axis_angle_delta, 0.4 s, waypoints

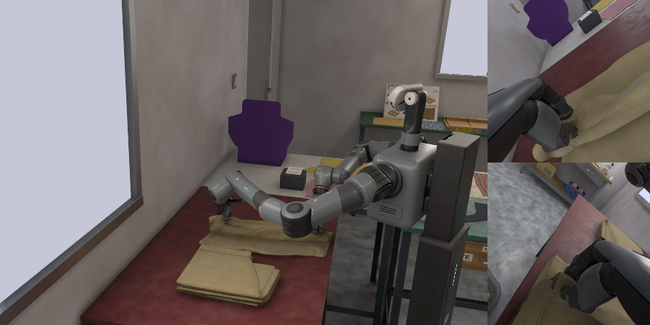R 313 114 64, 1 1 -100, -33 94 0, 1, tips 17 41 122, 25 59 124, 6 58 124, -13 54 122. L 622 309 83, 9 -12 -99, -57 81 -15, 0, tips 17 -39 122, 24 -55 124, 6 -56 125, -13 -49 121. Base. Camera -495 1669 911, 58 -75 -32, -79 -61 3

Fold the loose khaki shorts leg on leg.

right position: -0.6 1.0 -2.0; rotation: 0.91 -0.34 0.24 0.1; gripper: 0.0; thumb: 0.4 2.4 -1.1; index: -0.1 -1.7 -0.7; middle: 0.0 -0.9 -0.4; ring: 0.0 -0.1 0.0
left position: -1.2 1.9 -3.3; rotation: -0.69 -0.48 -0.54 4.4; thumb: 0.4 -2.6 -1.2; index: -0.1 1.8 -0.8; middle: 0.0 0.9 -0.4; ring: 0.0 0.1 0.0
base: 0.0 0.0 0.0
